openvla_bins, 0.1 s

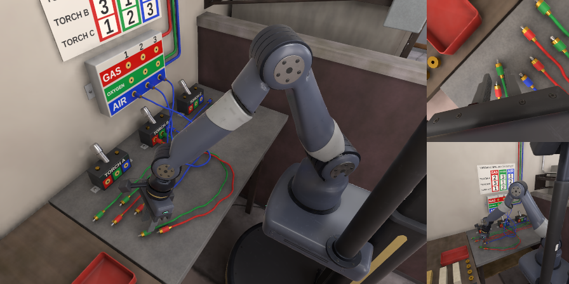R -181 224 760, -33 80 51, -52 -60 61, 28. Base. Camera 748, 3 -73 -69

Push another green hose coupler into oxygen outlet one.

128 128 128 128 128 128 64 128 128 128
